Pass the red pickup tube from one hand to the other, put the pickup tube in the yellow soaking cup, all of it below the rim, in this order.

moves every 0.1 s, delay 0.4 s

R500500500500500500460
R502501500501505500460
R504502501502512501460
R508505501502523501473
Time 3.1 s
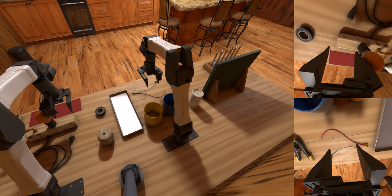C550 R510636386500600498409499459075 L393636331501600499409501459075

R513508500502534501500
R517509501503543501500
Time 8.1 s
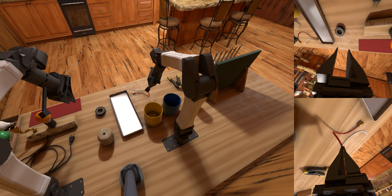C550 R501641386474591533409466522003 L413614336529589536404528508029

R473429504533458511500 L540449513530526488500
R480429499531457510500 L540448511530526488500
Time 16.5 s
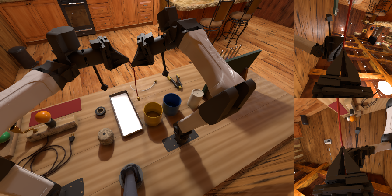C550 R484579355407536496504501400003 L481569355590501544456500590003

R500500493500497501540
R501500494500497501540
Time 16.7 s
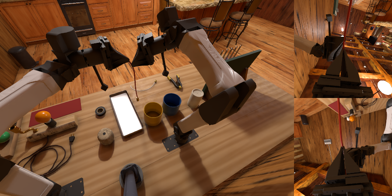C550 R484579355407536496504501400003 L481569355590501544456500590003

R506499500500499501530
R513498510500502501500
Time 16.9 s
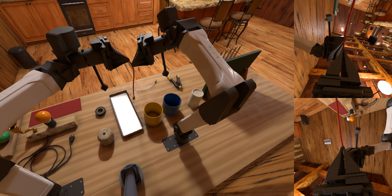C550 R484579355407536496504501400003 L481569355590501544456500590003

R519497525500508500500
R521496540500514500500
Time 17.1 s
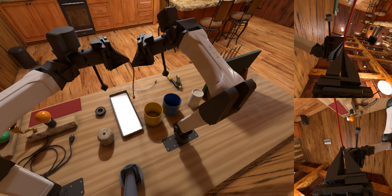C550 R484579355407536496505501400015 L481569355590501544456500590003

R519498548499519499500 L503502497496499499500
R517502550499523499500 L506501493493498498500
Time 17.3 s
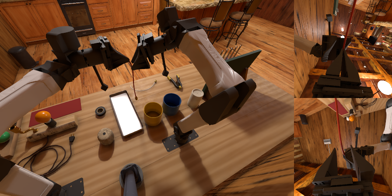C550 R484579355407536496505501400045 L481569355590501544456500590003

R518504549499527498500 L512496489491495497500
R522506547500529498500 L518491484488493495500
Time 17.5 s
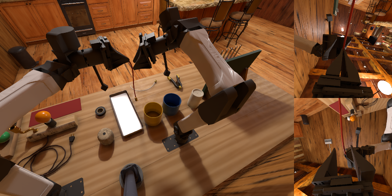C550 R486579358407536499501501400045 L481569355590501544456500590003

R529510545499531498500 L524490481484490494500
R535508542500532499500 L528488479480487492500
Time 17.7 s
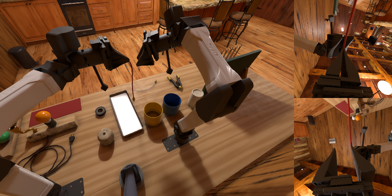C550 R490579364407537506494500400045 L481569355590501544455500590003

R538506540501532499500 L531490480476484491500
R539506539502532499500 L534493483473481491500
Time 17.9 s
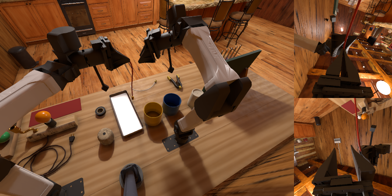C550 R492579370408537515484500401045 L482570354589502545455503589003

R538508539501532499500 L535496486471480491500
R538510539501531499500 L534502491470479492500
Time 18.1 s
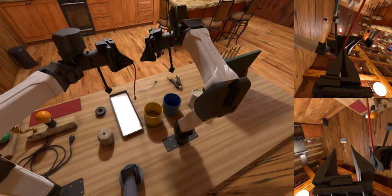C550 R494581375411539523475499403045 L485570353588503547453508588003

R537512539500530499500 L531509495471479493500
R536512538499528499500 L527518498472481496500
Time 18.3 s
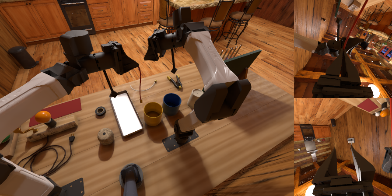C550 R500583381417540538458498409045 L492571349586507550449520584003

R531511532499523499500 L521527502474483498500
R524509526499518499500 L515531508478486500500
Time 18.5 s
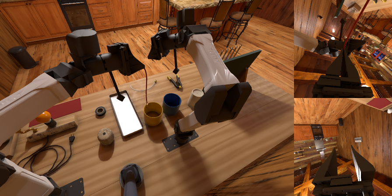C550 R505584386423541549446499416045 L498569345583510554445531578003

R516509520499513499500 L509537518482490502500
L505545526484493504500
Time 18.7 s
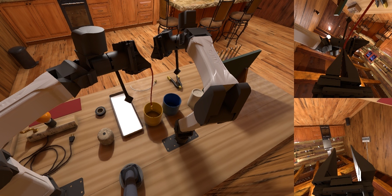C550 R510587391430542558435498424045 L504567343580511559442541570003

L504554532484495505500
L503563535483495505500
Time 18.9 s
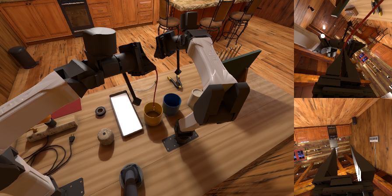C550 R513588394436543564429498430045 L507569342577516562439548563003

L505569530479494502500
L509573520475492497500
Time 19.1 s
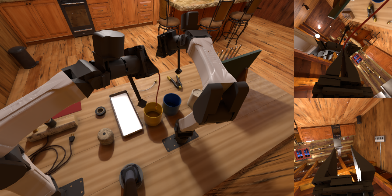C550 R516588397441543569424499435045 L510572342574522564436554555003

L514574505470488491500
L517576492467484487500
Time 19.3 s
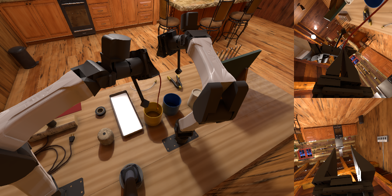C550 R518589398444543571422499438045 L511578346572527564434556550003

L518576486466482486500
L519572485469482487500
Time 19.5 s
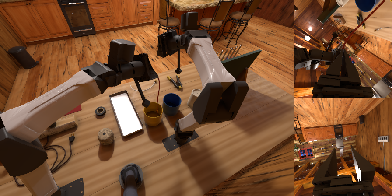C550 R518589399444543571421500439045 L511589352568535564430558542003

L516562486478488495500
L509550491489496504500
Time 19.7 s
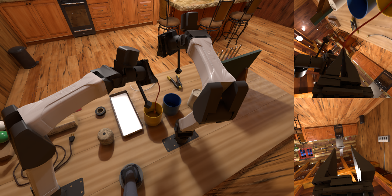C550 R518589399445543571421500439045 L512599354566542562429563532003

L500537498502506514500
L492529503511516523500
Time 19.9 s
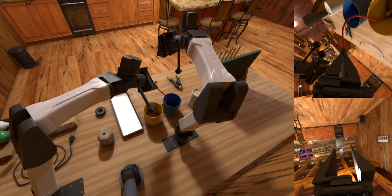C550 R518589399445543571421500439045 L514610352564549560431570517003

L487527505518524530500
L485524506521529534500
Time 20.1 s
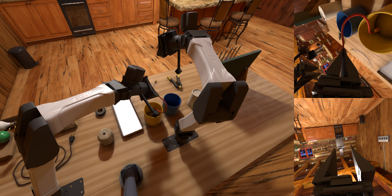C550 R518589399445543571421500439045 L516620349562555557432574502003

L484524505522532535500
L482526503520532535500
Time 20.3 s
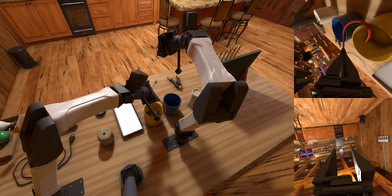C550 R518589399445543571421500439045 L517624348561558555431573499003

L483527501516529531500
L485527499512524527500
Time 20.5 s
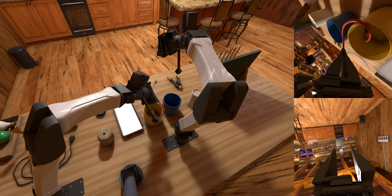C550 R518589399445543571421500439045 L516628348559561554424564510003

L489523498508518520500
L493517498
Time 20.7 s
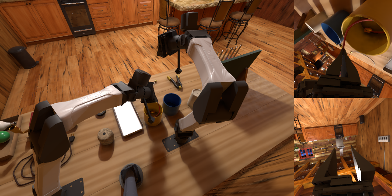C550 R518589399445543571421500439045 L515629349557563553419552526003

hold
hold
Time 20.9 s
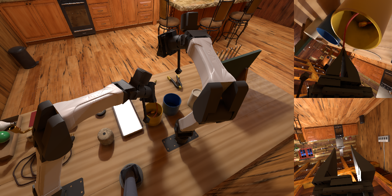C550 R518589399445543571421500439045 L513631350555565552417538541003

hold
hold
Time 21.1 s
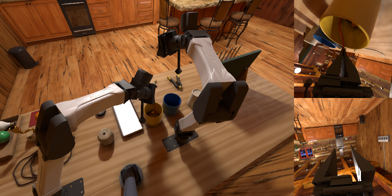C550 R518589399445543571421500439045 L511634350553568550418527550003

L502507500501504506500
L502508499503508509500
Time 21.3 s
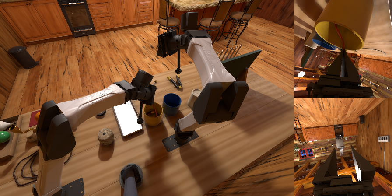C550 R518589399445543571421500439045 L510635350553569549419523554003

L503511499507514514500
L502516496510521520500
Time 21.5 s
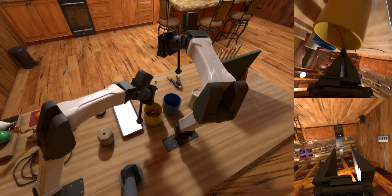C550 R518589399445543571421500439045 L510635350553570549420522555003

L501521495514528525500
L500525495516533529500
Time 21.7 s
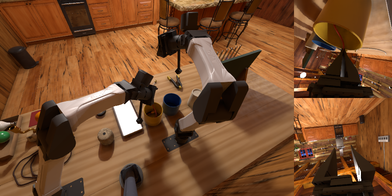C550 R518589399445543571421500439045 L510635350552570549420521556003

L498527496517537532500
L497528498518540533500
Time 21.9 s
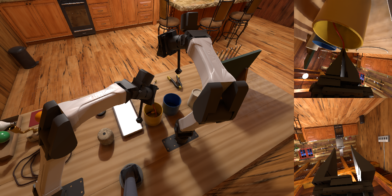C550 R518589399445543571421500439045 L510635350552570549421519558003

L496528501518541533500
L496529502518542533500
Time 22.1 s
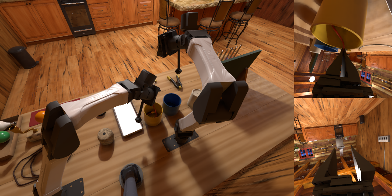C550 R518589399445543571421500439045 L511635350551571548427507568003

R502506504 L497530503517540530500
L498529503516538527500
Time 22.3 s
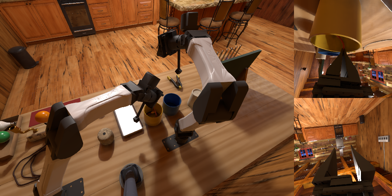C550 R518589399445543571421500439045 L512637349550573546434497575003

L498527502514532522500
L498526502511525517500
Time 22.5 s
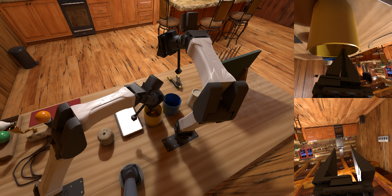C550 R518589399445543571421500439045 L512640348548576544450483585003

L498524501507517513500
hold
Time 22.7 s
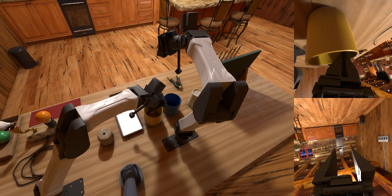C550 R518589399445543571421500439045 L512645348545579541474467591003

hold
hold
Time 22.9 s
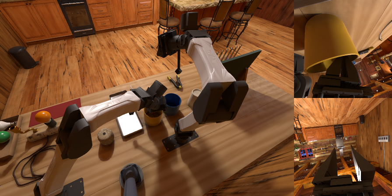C550 R518589399445543571421500439045 L512646349544581540491459591003

L501512501501502503514
hold
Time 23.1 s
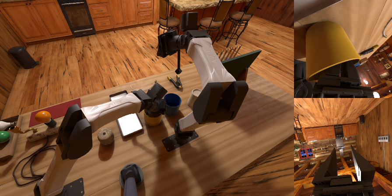C550 R518589399445543571421500439045 L511649348542582539503456590003

L501513500
L501510500
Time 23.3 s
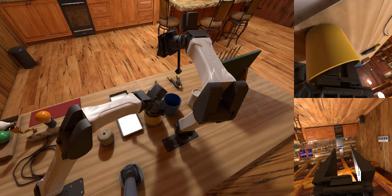C550 R518589399445543571421500439045 L511649349542582539507455589003

L500499498501501501500
L499483497501501500500
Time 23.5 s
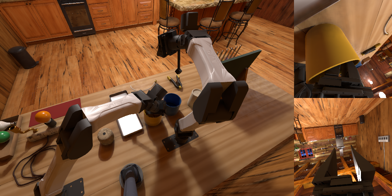C550 R518589399445543571421500439045 L511649349542582539508454588016

L494461493502500499500
L488440489502499498500
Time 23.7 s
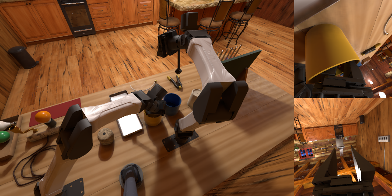C550 R518589399445543571421500439045 L511649349541582539508454588017

L475426485502495497500
L463420484502490494500
L448427485501485493500
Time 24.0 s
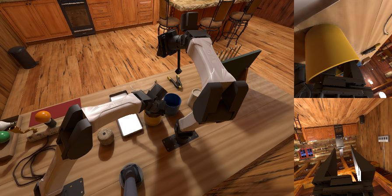C550 R518589399445543571421500439045 L511649349541582539508454588017

L435445485498481494500
L427464486495479496500
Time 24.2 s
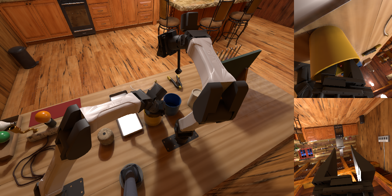C550 R518589399445543571421500439045 L509647347540584538509456589017

L426474489494478497500
L431474488495479496500
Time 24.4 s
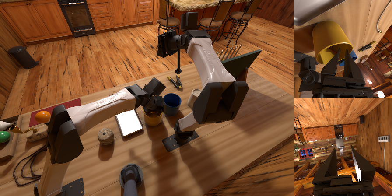C550 R518589399445543571421500439045 L506634346542581541504453588017

L435469487496480495500
L439464487497482493500
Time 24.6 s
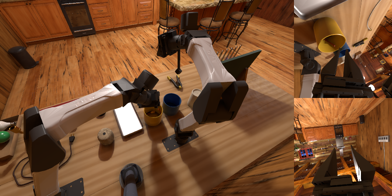C550 R518589399445543571421500439045 L497624344543578545495452588017

L442464488498483493500
L452471488497486494500
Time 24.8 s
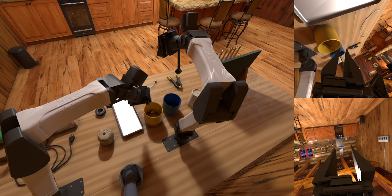C550 R518589399445543571421500439045 L489621344540579547488454588017

L465482488496490495500
L479493488
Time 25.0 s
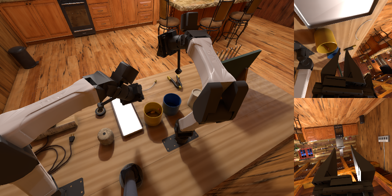C550 R518589399445543571421500439045 L478616343537579549477456587017

hold
hold
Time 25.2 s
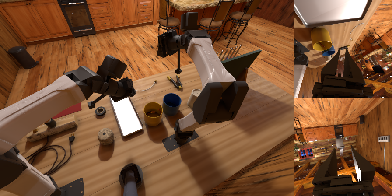C550 R518589399445543571421500439045 L469610343536576554467456584017

hold
hold
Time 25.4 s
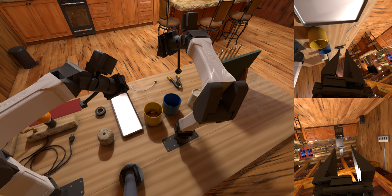C550 R518589399445543571421500439045 L464606342535575556462457582017

hold
hold
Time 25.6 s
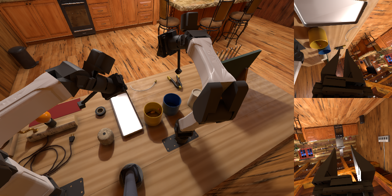C550 R518589399445543571421500439045 L463606341535576555461459582017

hold
hold
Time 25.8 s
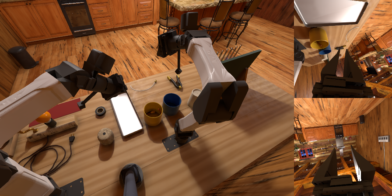C550 R518589399445543571421500439045 L463606341535576554461459583017

hold
hold
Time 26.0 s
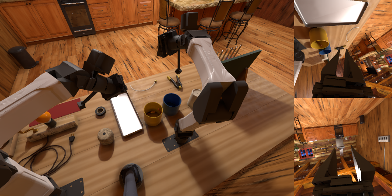C550 R518589399445543571421500439045 L463607341535576554461459583017

hold
hold
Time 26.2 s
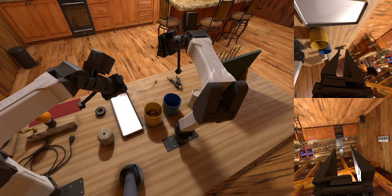C550 R518589399445543571421500439045 L463607341535576554461459583017

hold
hold
